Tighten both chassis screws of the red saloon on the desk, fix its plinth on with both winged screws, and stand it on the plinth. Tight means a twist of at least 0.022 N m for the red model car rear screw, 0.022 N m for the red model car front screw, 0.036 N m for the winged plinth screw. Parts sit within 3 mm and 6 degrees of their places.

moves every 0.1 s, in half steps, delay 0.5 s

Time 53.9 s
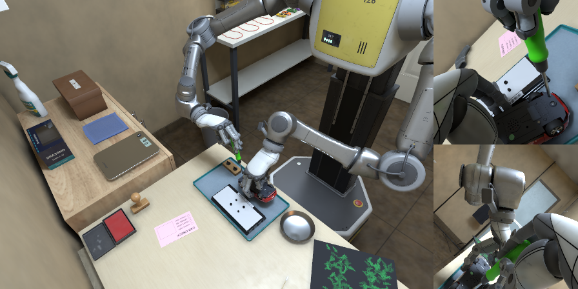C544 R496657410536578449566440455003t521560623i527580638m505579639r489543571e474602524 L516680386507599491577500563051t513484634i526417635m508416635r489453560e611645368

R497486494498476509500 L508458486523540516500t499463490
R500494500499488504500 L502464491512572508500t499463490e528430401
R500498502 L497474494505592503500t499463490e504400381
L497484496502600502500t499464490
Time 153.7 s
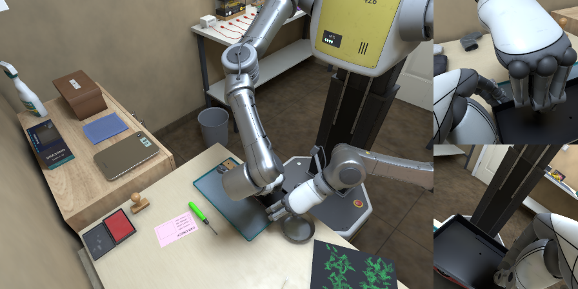C544 R521672374504599511578490562000t518545634i518559634m507549567r489547560e507592429 L533677366474589538577496563082t511498634i527400635m507399635r489453560e654639356

R501500506t500511496 Lt500469498
R501502504t500511496 Lt500468498
R501502504t500511496 Lt500468498
R501502504t500510496 Lt500468498
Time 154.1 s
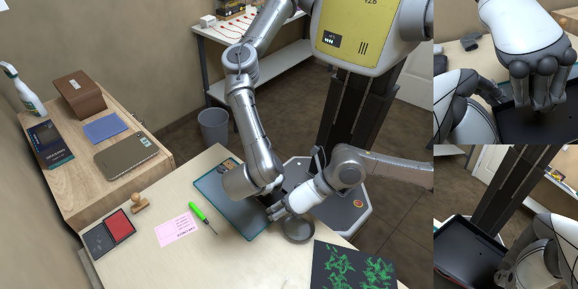C544 R521672374504599511577490562000t518545634i518559634m507549567r489547560e507592429 L533677366474589538577496563082t511498634i526400636m507399635r489453560e654639356

Rt500510496 Lt500469498
R501502504t500510496 Lt500469498
Rt500510497 Lt500469498
Rt500511497 Lt500468498
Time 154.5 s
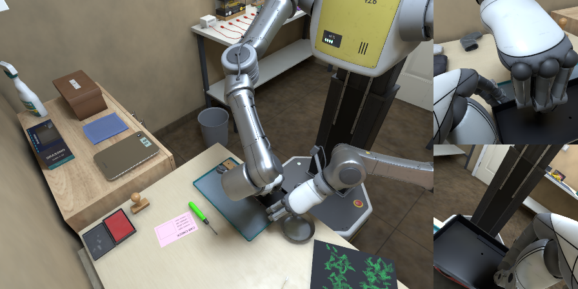C544 R521673375504599511577490562000t518545634i518559634m507549567r489547560e507592429 L533677366474589538577496563082t511498634i526400636m507399635r489453560e654639356

Rt500511497 Lt500468498
Rt500510496 Lt500468498
Rt500510496 Lt500468498
Rt500510496 Lt500469498
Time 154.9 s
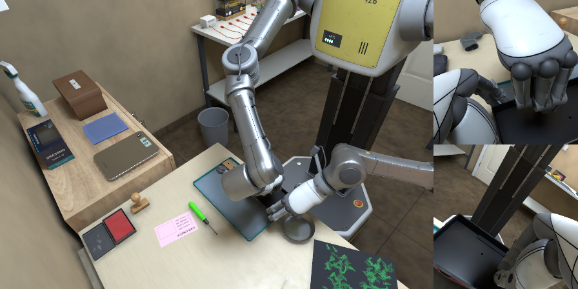C544 R521673375504599511577490562000t518545634i518559634m507549567r489547560e508592429 L533677366474589538577496563082t511498634i526400636m507399635r489453560e654639356

R501500504t500510496 Lt500469498
R501496504t500510496e505494495 Lt500468498
R501494504t500510496 Lt500468498
R501492504t500511497 Lt500468498
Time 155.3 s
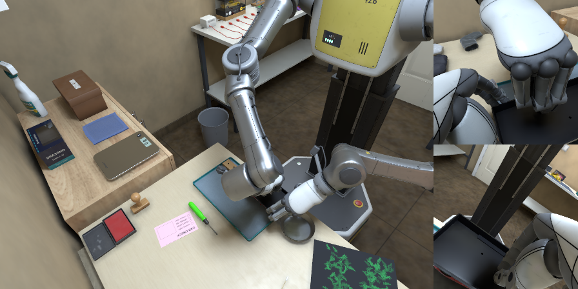C544 R521673374504599511577490562000t518545634i518559634m507549567r489547560e508592429 L533677366474589538577496563082t511498634i526400636m507399635r489453560e654639356

Rt500511497 Lt500468498
Rt500511496 Lt500468498
Rt500511496 Lt500468498
Rt500511496 Lt500468498
Rt500510496 Lt500468498
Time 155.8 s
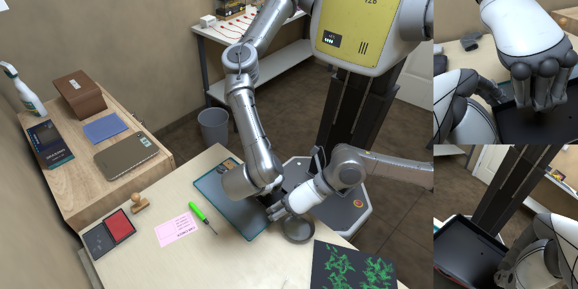C544 R521672374504599511578490562000t518545634i518559634m507549567r489547560e507591429 L533677366474589538577496563082t511498634i526400636m507399635r489453560e654639356

R500498502t500510496 Lt500468498
R500500502t500510496 Lt500468498
R500500502t500511496 Lt500468498
R501502504t500511496 Lt500468498
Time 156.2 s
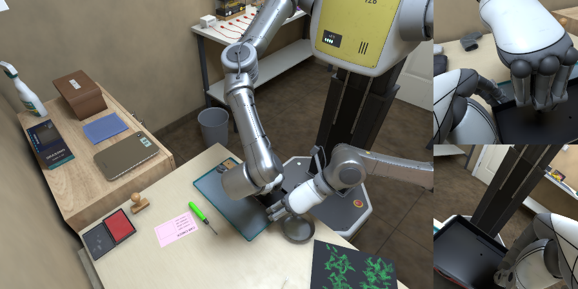C544 R521672374504599511578490562000t518545634i518559634m507549567r489547560e507591429 L533677366474589538577496563082t511498634i526400636m507399635r489453560e654639356

R501502504t500511496 Lt500468498
R501502504t500511496 Lt500468498
R501500504t500511496 Lt500468498
R501500504t500511496 Lt500468498
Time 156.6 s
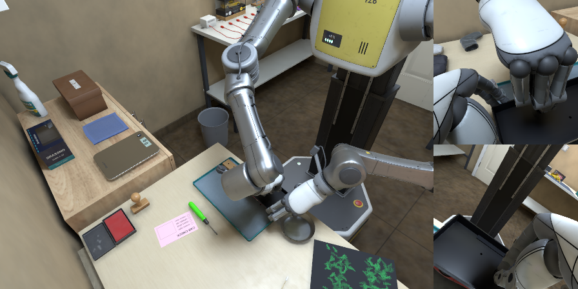C544 R521672374504599511577490562000t518545634i518559634m507549567r489547560e508591429 L533677366474589538577496563082t511498634i526400636m507399635r489453560e654639356

R501500504t500511496 Lt500468498
Rt500511496 Lt499468498
Rt500511496 Lt499468498
Rt501511496 Lt499468498
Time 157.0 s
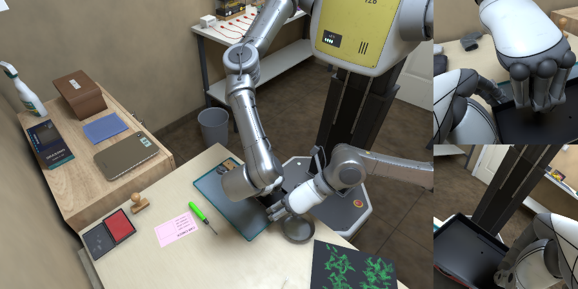C544 R521673374504599511578490562000t518545634i518559634m507549567r489547560e508592428 L533677366474589538577496563082t511498634i526400636m507399635r489453560e654639356

Rt501511496 Lt499468498
Rt501511496 Lt499468498
Rt501511496 Lt499468498
R501500504t501511496 Lt499468498
R501502504t501511496 Lt499468498
R501502504t501511496 Lt499468498
R501502504t501511496 Lt499468498
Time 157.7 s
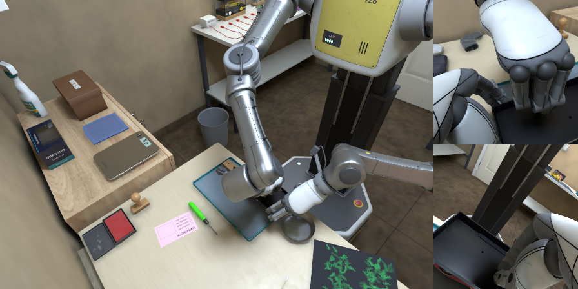C544 R521673374504599511578490562000t518545634i518559634m507549567r489547560e509592428 L533677366474589538577496563082t511498634i526400636m507399635r489453560e654639356

R501502504t501511496 Lt499468498
R501502506t501510497 Lt499468498
Lt499468498
Lt499468498
R501502504 Lt499468498
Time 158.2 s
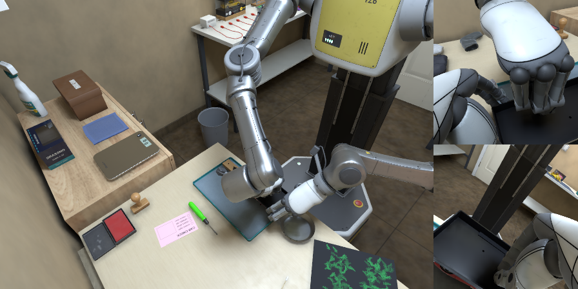C544 R521674374504599511578490562000t518545634i518558634m507549567r489547560e509592428 L533677366474589538577496563082t511498634i526400636m507399635r489453560e654639356

Lt499468498
Lt499468498
Lt499469498
R503502506500502502500 Lt499469498i500515501
